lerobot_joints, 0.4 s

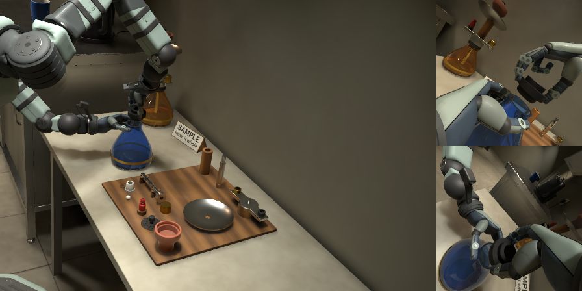R joints 124 -1 -37 108 -64 2 -56, 475 -244 180, 1 0 -100, 65 76 0, 50, tips 13 7 105, 20 69 105, 6 70 105, -9 36 47. L joints 56 -6 53 57 -48 15 -14, 474 -239 126, -2 -100 1, -100 2 -1, 46, tips 15 -5 104, 17 -62 105, 5 -65 105, -9 -72 102. Torso joints 726. Base. Camera -751 -937 834, 84 28 -46, 39 -91 15
{"right_j1.pos": 123.8, "right_j2.pos": -0.9, "right_j3.pos": -36.8, "right_j4.pos": 108.4, "right_j5.pos": -63.6, "right_j6.pos": 2.0, "right_j7.pos": -55.8, "right_grip.pos": 62, "right_thumb_x.pos": 12.7, "right_thumb_y.pos": 7.2, "right_thumb_z.pos": 104.8, "right_index_x.pos": 19.6, "right_index_y.pos": 68.9, "right_index_z.pos": 105.2, "right_middle_x.pos": 5.5, "right_middle_y.pos": 69.8, "right_middle_z.pos": 105.0, "right_ring_x.pos": -8.7, "right_ring_y.pos": 36.0, "right_ring_z.pos": 46.6, "left_j1.pos": 56.5, "left_j2.pos": -6.3, "left_j3.pos": 52.9, "left_j4.pos": 57.4, "left_j5.pos": -48.4, "left_j6.pos": 15.5, "left_j7.pos": -13.5, "left_grip.pos": 57, "left_thumb_x.pos": 15.3, "left_thumb_y.pos": -5.3, "left_thumb_z.pos": 104.5, "left_index_x.pos": 17.1, "left_index_y.pos": -62.4, "left_index_z.pos": 104.9, "left_middle_x.pos": 5.1, "left_middle_y.pos": -65.1, "left_middle_z.pos": 105.0, "left_ring_x.pos": -8.9, "left_ring_y.pos": -72.5, "left_ring_z.pos": 102.2, "t1.pos": 726.1, "forward.pos": 0.0, "left.pos": 0.0, "turn_left.pos": 0.0}

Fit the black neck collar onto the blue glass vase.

{"right_j1.pos": 123.0, "right_j2.pos": -1.3, "right_j3.pos": -36.2, "right_j4.pos": 110.1, "right_j5.pos": -63.3, "right_j6.pos": 3.8, "right_j7.pos": -57.2, "right_grip.pos": 43, "right_thumb_x.pos": 15.9, "right_thumb_y.pos": 48.9, "right_thumb_z.pos": 92.2, "right_index_x.pos": 17.7, "right_index_y.pos": 45.7, "right_index_z.pos": 100.2, "right_middle_x.pos": 4.3, "right_middle_y.pos": 48.1, "right_middle_z.pos": 98.9, "right_ring_x.pos": -8.7, "right_ring_y.pos": 36.0, "right_ring_z.pos": 46.5, "left_j1.pos": 56.3, "left_j2.pos": -6.2, "left_j3.pos": 52.9, "left_j4.pos": 56.8, "left_j5.pos": -47.6, "left_j6.pos": 15.5, "left_j7.pos": -13.1, "left_grip.pos": 38, "left_thumb_x.pos": 15.4, "left_thumb_y.pos": -48.4, "left_thumb_z.pos": 92.5, "left_index_x.pos": 16.4, "left_index_y.pos": -38.5, "left_index_z.pos": 97.9, "left_middle_x.pos": 3.6, "left_middle_y.pos": -52.9, "left_middle_z.pos": 101.2, "left_ring_x.pos": -9.9, "left_ring_y.pos": -67.7, "left_ring_z.pos": 101.3, "t1.pos": 725.8, "forward.pos": 0.1, "left.pos": 0.2, "turn_left.pos": 0.0}
